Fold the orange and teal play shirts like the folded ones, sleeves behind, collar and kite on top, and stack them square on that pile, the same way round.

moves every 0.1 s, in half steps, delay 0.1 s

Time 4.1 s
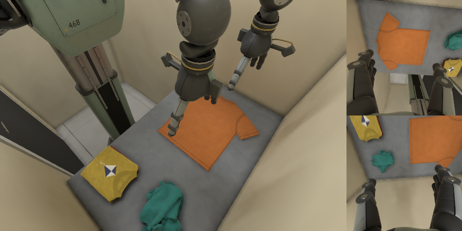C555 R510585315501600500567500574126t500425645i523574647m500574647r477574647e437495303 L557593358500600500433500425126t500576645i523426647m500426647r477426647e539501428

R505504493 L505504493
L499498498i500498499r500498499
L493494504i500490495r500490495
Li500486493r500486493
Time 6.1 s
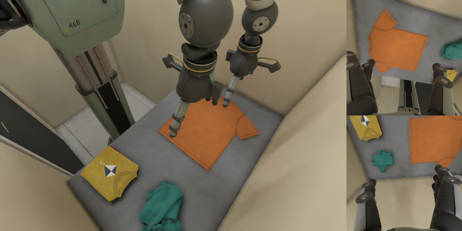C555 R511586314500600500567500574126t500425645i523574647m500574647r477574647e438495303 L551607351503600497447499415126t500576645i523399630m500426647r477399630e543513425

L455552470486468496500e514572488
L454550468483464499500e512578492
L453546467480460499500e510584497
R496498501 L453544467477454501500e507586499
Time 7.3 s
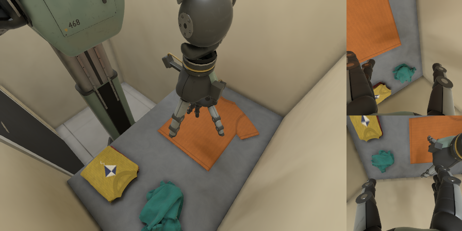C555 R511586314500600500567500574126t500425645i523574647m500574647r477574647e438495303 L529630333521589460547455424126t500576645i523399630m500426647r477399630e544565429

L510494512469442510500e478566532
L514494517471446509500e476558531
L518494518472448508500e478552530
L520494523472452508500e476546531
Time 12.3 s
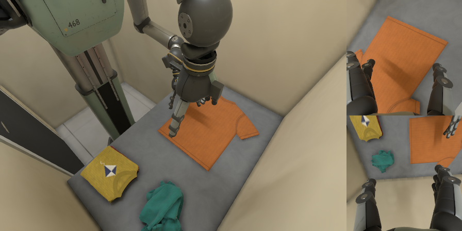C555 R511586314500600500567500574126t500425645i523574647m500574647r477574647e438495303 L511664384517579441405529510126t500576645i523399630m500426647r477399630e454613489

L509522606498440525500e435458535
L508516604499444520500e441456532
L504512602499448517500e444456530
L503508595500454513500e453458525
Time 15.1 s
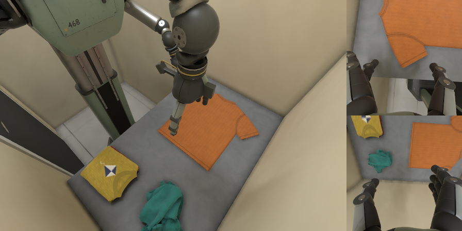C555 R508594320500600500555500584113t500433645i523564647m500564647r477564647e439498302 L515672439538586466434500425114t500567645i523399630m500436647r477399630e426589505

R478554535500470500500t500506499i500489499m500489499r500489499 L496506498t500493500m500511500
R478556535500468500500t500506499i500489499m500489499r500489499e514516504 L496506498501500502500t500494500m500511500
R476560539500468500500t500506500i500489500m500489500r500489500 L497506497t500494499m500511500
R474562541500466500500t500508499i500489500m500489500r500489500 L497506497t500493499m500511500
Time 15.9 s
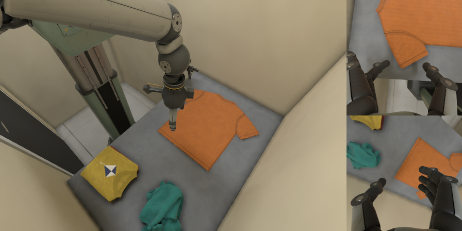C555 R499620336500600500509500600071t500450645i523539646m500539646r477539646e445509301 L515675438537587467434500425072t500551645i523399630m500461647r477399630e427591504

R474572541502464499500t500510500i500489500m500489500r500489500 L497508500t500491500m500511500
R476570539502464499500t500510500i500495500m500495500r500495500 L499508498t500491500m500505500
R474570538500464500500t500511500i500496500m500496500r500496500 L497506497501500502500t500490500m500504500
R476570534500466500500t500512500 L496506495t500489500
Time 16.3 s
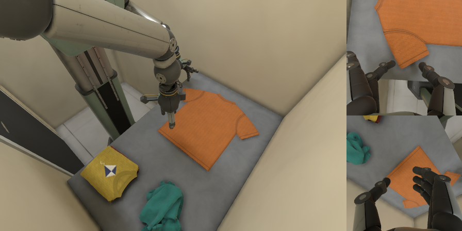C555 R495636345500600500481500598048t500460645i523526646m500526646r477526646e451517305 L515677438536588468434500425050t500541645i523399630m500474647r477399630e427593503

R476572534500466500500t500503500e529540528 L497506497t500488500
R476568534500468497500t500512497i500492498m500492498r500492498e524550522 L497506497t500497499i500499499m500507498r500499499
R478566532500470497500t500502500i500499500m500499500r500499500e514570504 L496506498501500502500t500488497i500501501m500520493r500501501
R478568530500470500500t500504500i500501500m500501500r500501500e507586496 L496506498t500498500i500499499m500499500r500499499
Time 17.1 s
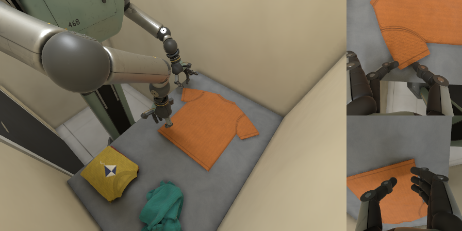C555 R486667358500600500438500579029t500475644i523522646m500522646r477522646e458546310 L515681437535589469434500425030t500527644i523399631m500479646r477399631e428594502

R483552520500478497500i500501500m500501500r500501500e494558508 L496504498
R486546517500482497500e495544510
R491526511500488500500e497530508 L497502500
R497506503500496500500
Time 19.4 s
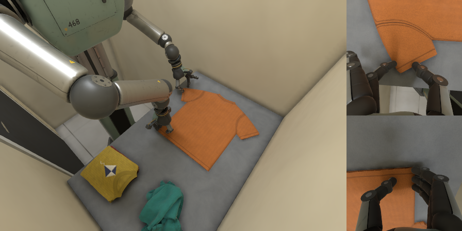C555 R485688361500600500425500566032t500474645i523524647m500524647r477524647e454569313 L516688435532592477434505425033t500526645i523399631m500476646r477399631e431600498

R498498501
hold
hold
hold
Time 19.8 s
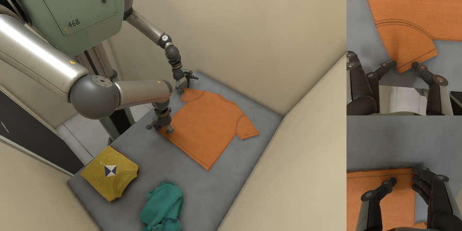C555 R485688362500600500425500566032t500474645i523524647m500524647r477524647e454569313 L516688435532592478434505425033t500526645i523399631m500476646r477399631e432600497

R497500500 L497500500
R497502500 L497502500
R497504500 L497504500
R497504500 L497504500
R497504500 L497504500
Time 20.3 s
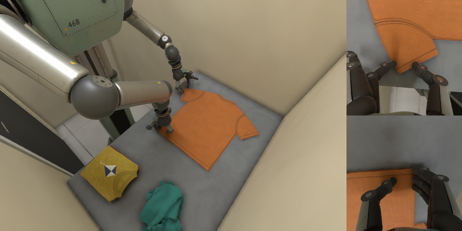C555 R485689362500600500425500566032t500474645i523524647m500524647r477524647e454570313 L515689435532592478433505426033t500526645i523399631m500476646r477399631e432601497

L499504498
R497502500 L499504498
R497504500 L498504501
R497506500 L498504501
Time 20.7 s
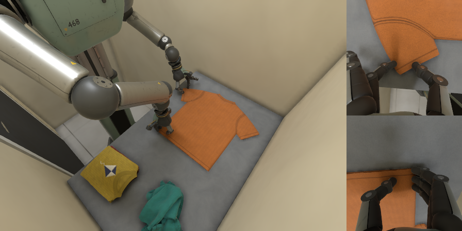C555 R485690362500600500425500566032t500474645i523524647m500524647r477524647e454570314 L516691435532592478434505426033t500526645i523399631m500476646r477399631e432601497

L498504501
hold
L498504501
Ri500501500
Lt500500501
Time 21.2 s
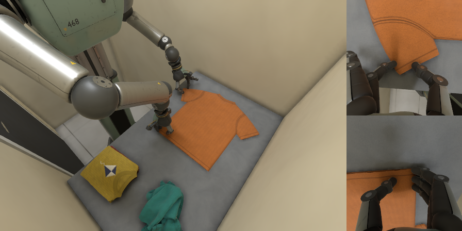C555 R485690361500600500425500566032t500474645i523524646m500524647r477524647e454570314 L515691435532592477433505426032t500526644i523399631m500476646r477399631e432601497

hold
R499504498t500503500i500497500m500496500r500496500 Lt500498500i500498498m500503500r500498498
R500504497t500505500i500496500m500495500r500495500 Lt500496500m500504500
R502504496r500495500 Lm500504500
R502504496t500505500i500496500m500495500r500495500 Lt500496500m500504500
R502504496t500505500i500496500m500495500r500495500 Lt500496500m500504500
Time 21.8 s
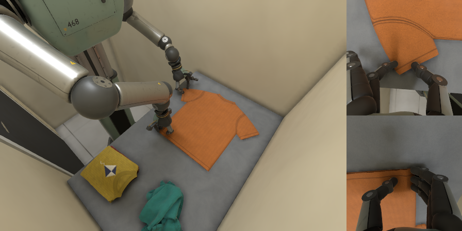C555 R486690361500600500425500566027t500477645i523522646m500521647r477521647e454570314 L515691435532592477433505426028t500524645i523400632m500479646r477400632e432601497

R502504496498500501500i500496500m500495500r500495500 Lt500496500m500504500
R502502496t500505500i500496500m500494500r500494500 Lt500496500m500504500
R502504496t500505500i500496500m500494500r500494500 Lt500496500m500504500
R503504495i500496500m500494499r500494499 Lt500495500m500504500
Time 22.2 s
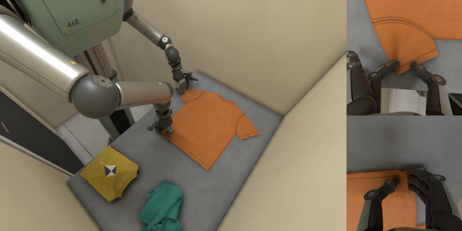C555 R487690360500600500425500566018t500481645i523518646m500517647r477517647e454570314 L515691435532592477433505426022t500523645i523400632m500483646r477400632e432601497

R503504495t500505500i500496500m500494499r500499499 Lm500504500
Rt500505500i500496500m500494499 Lt500495500m500504500
R499502498t500504500i500496500m500495500r500501500 Lt500495500m500504500
Rt500504500i500496500m500495500 Lt500495500m500504500
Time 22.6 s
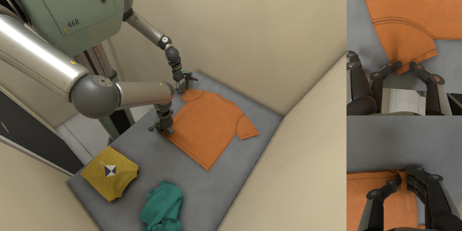C555 R488690360500600500425500566008t500486645i523514646m500511647r477515646e454570314 L515691435532592477433505426015t500520645i523400632m500488646r477400632e432601497

R497504500t500505500i500496500m500495500r500501500 Lt500495500m500504500
Ri500496500m500494499 Lt500494500m500505500
Rt500501500i500495500m500498499 Lm500505500
R497504500t500499500i500495500 Lt500494499m500505500
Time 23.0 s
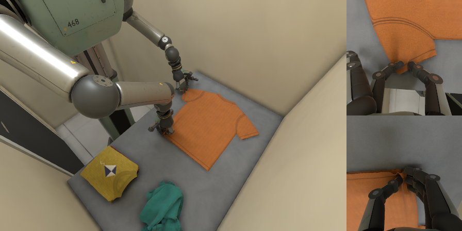C555 R488690359500600500425500566003t500488645i523510646m500509648r477516646e454570314 L515691435532592477433505426007t500517645i523400632m500492647r477400632e432601497

Ri500495500 Lt500494499m500505500
Ri500495500 Lt500494500m500505500
Ri500495500 Lt500494500
Rt500505498i500497499m500496499r500498500 Lt500493497m500510495
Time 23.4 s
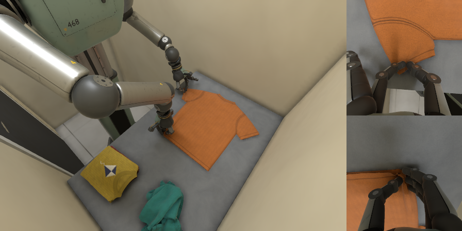C555 R488690359500600500425500566003t500488645i523505647m500509647r477516646e454570314 L515691435532592477433505426000t500513645i523400632m500497647r477400632e432601497

Rt500518491i500492495m500490495r500491497 Lt500480490i500501500m500529482r500501500
Rt500528484i500486492m500484493r500485495 L500500500500500500500t500469481i500503503m500542465r500503503
Rt500529481i500486492m500482491r500485493 L497498500t500467479i500506504m500545461r500506504
Rt500527482i500491495r500490495 Lt500467479i500505504r500505504
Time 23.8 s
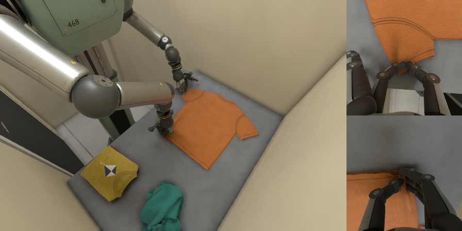C555 R488690359500600499425500566000t500492643i523497643m500510647r477509644e454570314 L515691435532592477433504426000t500513645i523403634m500498647r477403634e432601497

Rt500525483m500478491r500494497 Li500506504m500542463r500506504
Rt500523485i500499500r500497499 L497498500t500470481i500507504r500507504
Rt500521486r500498500 Li500505503r500505503
Lt500479488i500499499m500531476r500499499
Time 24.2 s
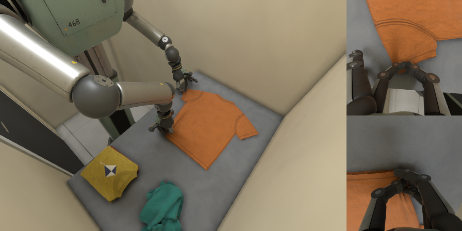C555 R488690359500600499425500566000t500498640i523488638m500513647r477501640e454570314 L515691435532592477433505426000t500510644i523410639m500500646r477410639e432601497

Ri500499500r500498499 Lt500500497i500490493m500502494r500490493
Rt500520487 Lt500517500i500487491m500477500r500487491
Rr500497499 Lt500519501i500488491m500473501r500488491
Rm500475490
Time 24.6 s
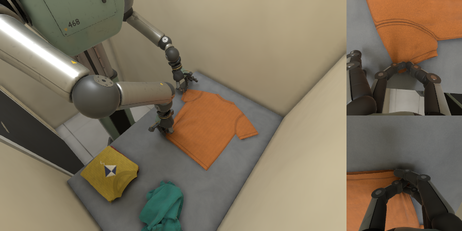C555 R488690359500600499425500566000t500499640i523488639m500514648r477501641e454570314 L515691435532592477433505426000t500513643i523404635m500496644r477404635e432601497

hold
hold
Rt500520486 Lt500504500
hold
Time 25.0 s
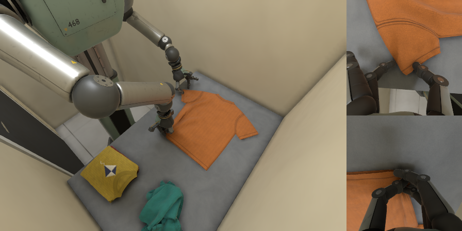C555 R488690359500600499425500566000t500500640i523488639m500514648r477500641e454570314 L516691435532592477433505426039t500529645i523398630m500472647r477398630e432601497

hold
L497502503
L497504505502500499500
Lt500501501
Ri500499500
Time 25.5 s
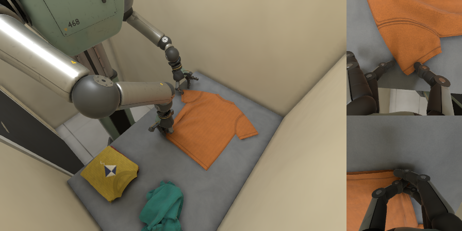C555 R488690359500600499425500566000t500500640i523488639m500514648r477500641e454570314 L516691435533592477433505426041t500531645i523398630m500472647r477398630e432601497

L497502503501500502500
L497500503503500503500
L498498501501500504500
L500494500500500506500t500499500
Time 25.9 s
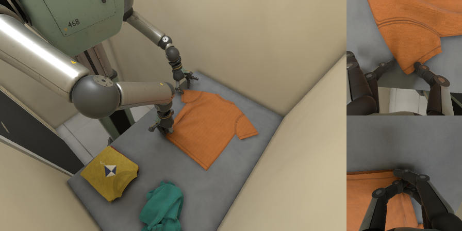C555 R488690359500600499425500566000t500500640i523487639m500514648r477500641e454570314 L515691435531592477433504425041t500531645i523398630m500472647r477398630e432601497

L502490499499500508500
L500490497499500508500
L500492497500500506500
L502496499500500503500
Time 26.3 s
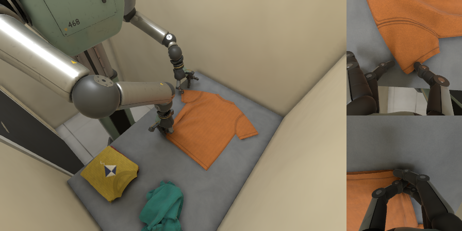C555 R488690359500600499425500566000t500500640i523487639m500514648r477500641e454570314 L516689435526594477434500425041t500530645i523398630m500472647r477398630e435602497

L500498497
L500500497
L500500497
L500500497
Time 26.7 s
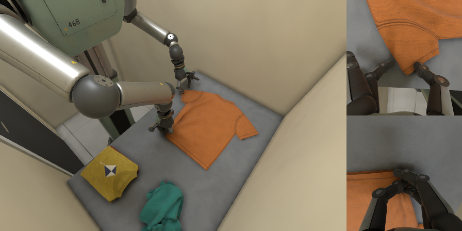C555 R488690359500600499425500566000t500500640i523487639m500514648r477500641e454570314 L517689435525594477434499425041t500530645i523398630m500472647r477398630e437603497

L500500497
hold
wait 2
L497500500
L497502500
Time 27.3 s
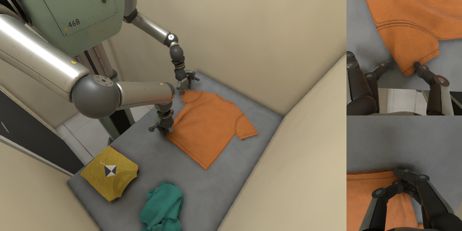C555 R488690359500600499425500566000t500500640i523487639m500514648r477500641e454570314 L517689434525594477434499425041t500530645i523398630m500472647r477398630e438604496

L497504500
L497504500
L497504500
L500504500
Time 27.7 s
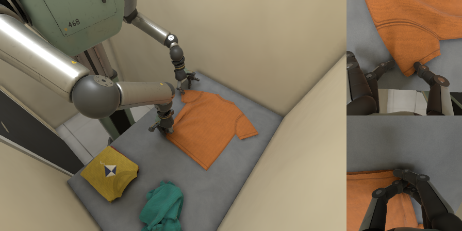C555 R488690359500600499425500566000t500500640i523487639m500514648r477500641e454570314 L517690434525594477434499425041t500530645i523398630m500472647r477398630e437604496

L500504500
L498506501
Lt500499500
hold
hold
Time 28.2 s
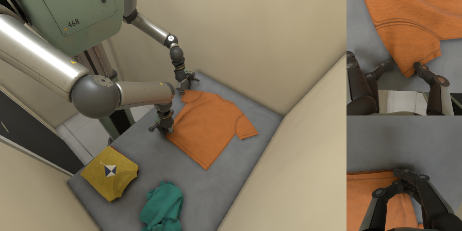C555 R488690359500600500425500566000t500500640i523487639m500514648r477500641e454570314 L517691434525594476433499425040t500530645i523398630m500472646r477398630e438604496

hold
Lt500497500m500503500
L497504500t500495500m500504500
hold
Lt500495500m500504500
Lt500495500m500504500
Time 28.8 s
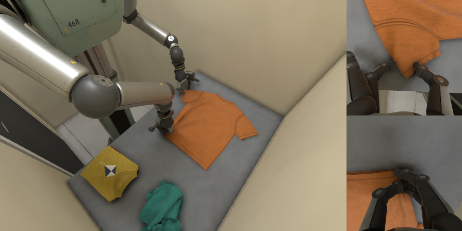C555 R488690359500600500425500566000t500500640i523487639m500514648r477500641e454570314 L517691434525594476433499426036t500528645i523398630m500475646r477398630e438604496

Lt500495500m500504500
Lt500495500m500504501
Lt500494500m500504501
Lm500505500
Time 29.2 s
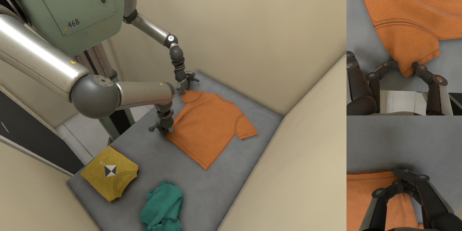C555 R488690359500600500425500566000t500500640i523487639m500514648r477500641e454570314 L517691434525594476433498425030t500526645i523398630m500479647r477398630e438604496

Lt500494500m500505500
Lt500494500m500506500
Lt500494500m500505500
Lt500493500m500506500
